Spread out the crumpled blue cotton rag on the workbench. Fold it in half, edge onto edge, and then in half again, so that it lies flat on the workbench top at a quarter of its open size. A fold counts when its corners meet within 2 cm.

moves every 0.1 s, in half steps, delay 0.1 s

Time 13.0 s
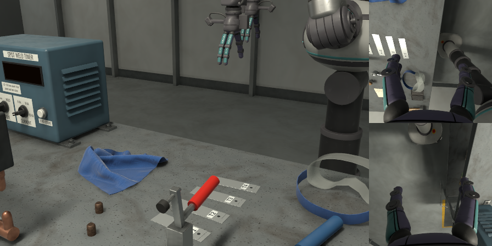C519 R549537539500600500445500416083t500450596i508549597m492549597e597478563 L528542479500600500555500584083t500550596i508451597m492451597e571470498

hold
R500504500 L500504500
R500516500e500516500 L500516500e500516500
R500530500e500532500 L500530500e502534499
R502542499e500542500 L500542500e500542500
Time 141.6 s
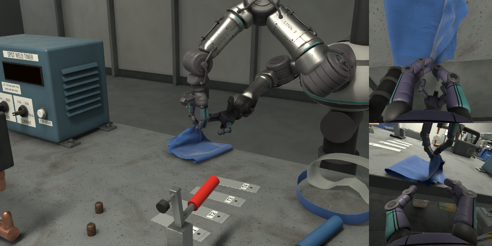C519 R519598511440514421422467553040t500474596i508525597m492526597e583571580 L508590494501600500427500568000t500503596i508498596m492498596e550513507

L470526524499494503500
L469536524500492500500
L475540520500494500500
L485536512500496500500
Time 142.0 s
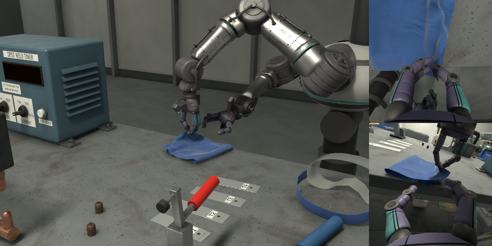C519 R519598511440514421422467553040t500474596i508525597m492526597e583571580 L502596499500600500423500564000t500503596i508498596m492498596e546519509

L494524507
L499510503
hold
hold
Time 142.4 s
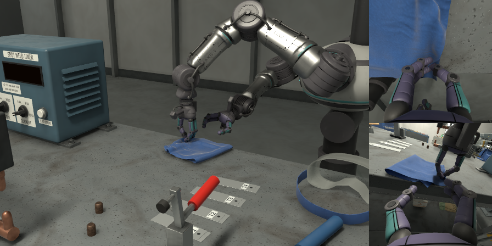C519 R519598511440514421422467553040t500474596i508525597m492526597e583571580 L500601500500600500423500563000t500502596i508498596m492498596e543523510

Lt500489493i500508496m500507496
Lt500499498i500500499m500499499
Lt500510500i500490500m500490500
Lt500513501i500487501m500487501
Lt500514501i500486501m500487501
Lt500507500i500492500m500493500
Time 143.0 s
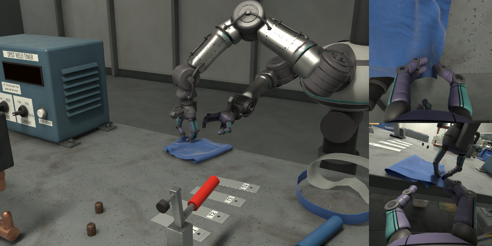C519 R519598511440514421422467553040t500474596i508525597m492526597e583571580 L500601500500600500423500563012t500512596i508489596m492489596e543523510

Li500497500m500498500
hold
L502490499
L504470499
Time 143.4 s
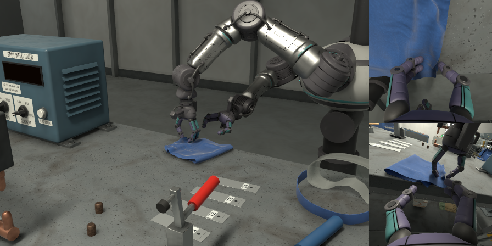C519 R519598511440514421422467553040t500474596i508525597m492526597e583571580 L500601500500600500423500563021t500516596i508484597m492485597e543523510

L517464489
L540472475500498500500
L556484462
L563494457500498500500
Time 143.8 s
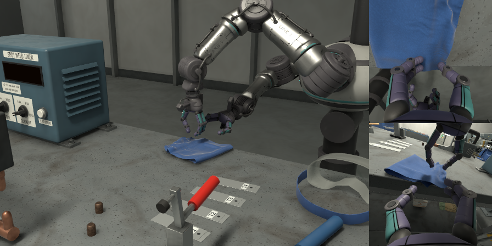C519 R519598511440514421422467553040t500474596i508525597m492526597e583571580 L506594496500600500422500563021t500516596i508484597m492485597e547518509

L558504461
L543514473500498500500
L526520484
L510526492
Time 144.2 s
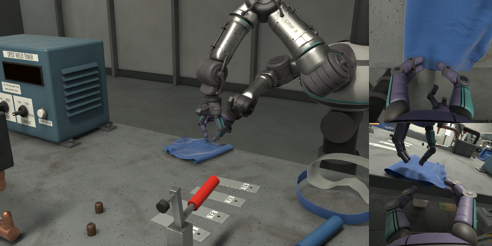C519 R519598511440514421422467553040t500474596i508525597m492526597e583571580 L517597489500600500421500561021t500516596i508484597m492485597e550511504

L503522497
hold
hold
hold
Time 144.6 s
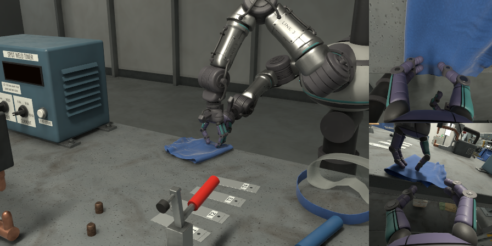C519 R519598511440514421422467553040t500474596i508525597m492526597e583571580 L518599489500600500421500561021t500516596i508484597m492485597e548512504

L500502500
hold
L500504500
hold
L499502498
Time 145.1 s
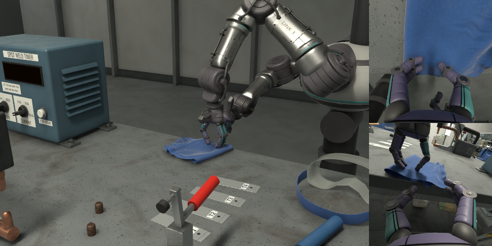C519 R519598511440514421422467553040t500474596i508525597m492526597e583571580 L518600489500600500421500562021t500516596i508484597m492485597e547513503

L498502494
L495502493
L492504490
L494504489
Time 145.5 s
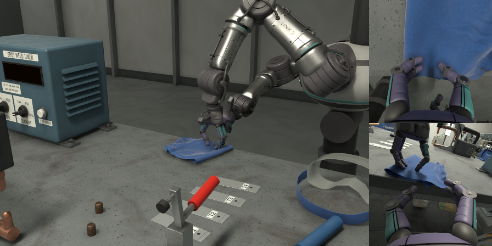C519 R519598511440514421422467553040t500474596i508525597m492526597e583571580 L517601487500600500421500561021t500516596i508484597m492485597e546513502

L494504489
L495502491
hold
hold
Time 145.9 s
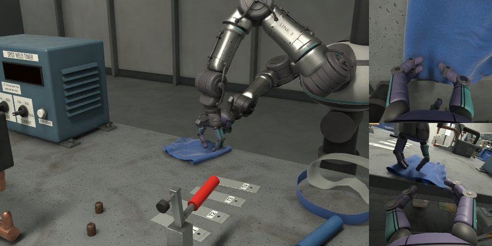C519 R519598511440514421422467553040t500474596i508525597m492526597e583571580 L516601486500600500421500561020t500516596i508485597m492485596e545514501

hold
R502502493498500488500t500504500i500497500m500496500
R501504487494500479500t500505500i500495500m500495500
R502504482492500473500m500495500
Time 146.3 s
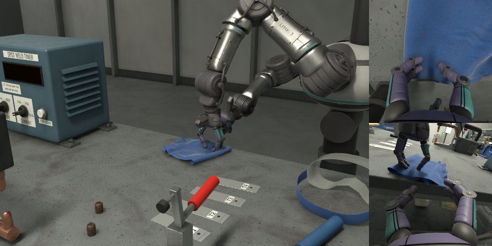C519 R519598510441517421420472553037t500475596i508524597m492524597e582570579 L516601486500600500421500561020t500516596i508485597m492485596e545514501

R501504480491498469500t500505500i500495500m500495500 Lm500499501
R501504478492498467500t500501500i500499500m500499500
R500506477493498469500t500506499i500496499m500495499 Li500500501
R497506475493500475500t500501500i500499500m500498500
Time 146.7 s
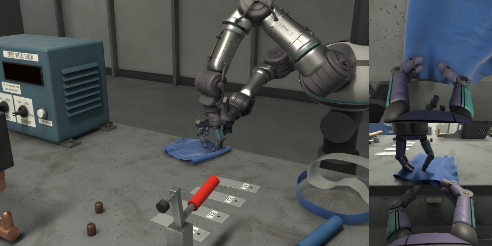C519 R520600505448525418415497553028t500480596i508519597m492519597e578562573 L516601486500600500421500561020t500516596i508485597m492485597e545514501

R493504475495500481500t500502500i500498500m500498500
R491504476t500506499i500494499m500494499
R490502478499500496500t500501500i500499500m500499500
R493500486m500501500
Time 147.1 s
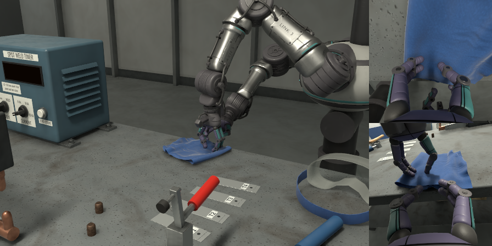C519 R518601500450528418416506553020t500484595i508516596m492515596e576560568 L516601486500600500421500561020t500516596i508485597m492485597e545514501

Rt500497501 Li500500499
hold
R500500500
hold
R499502498
R499504498
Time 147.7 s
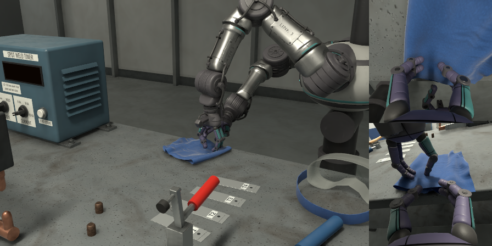C519 R517601499450528418416507553024t500482596i508517596m492517597e575560565 L516601486500600500421500561020t500516596i508485596m492485597e545514501

hold
hold
hold
R500502500 Lm500498500
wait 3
L500502500
L501502497
L504502494
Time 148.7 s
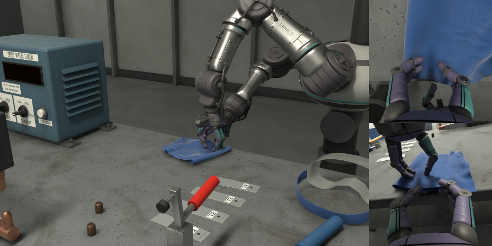C519 R517601499450528418416506553024t500482596i508517596m492517596e575560565 L516602486500600500421500561020t500516596i508485596m492485596e545514501

R499502498m500500501 L505502492t500499500m500499501
L507502489t500493498i500504499m500504499
R500502500 L506504487t500488496i500508498m500508498
L506504487t500487496i500509498m500508498
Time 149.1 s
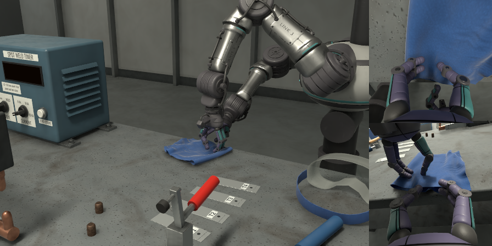C519 R517601499450528418416506553023t500482596i508517596m492517597e575560565 L517602483500600500421500561011t500511594i508489595m492489595e544513499

L507502489t500494498i500505499m500504499
Rm500501500 L505500490t500499501i500501501m500501501
L504502492t500501501m500500501
Rm500502500 Lt500502501i500499501m500499501
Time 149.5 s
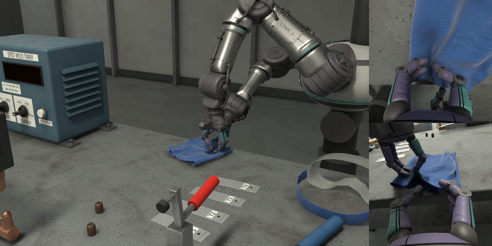C519 R517601499450528418416506553023t500482596i508517596m492517597e575560565 L518602481500600500421500561004t500507594i508492595m492493595e544512497

Lt500501501
Lt500501501i500498501m500498501
Lt500502501
L500490500t500503502i500496502m500496502
L500472500500502500500t500511502i500489502m500488502
L499464498500516500500t500518501i500482501m500481501
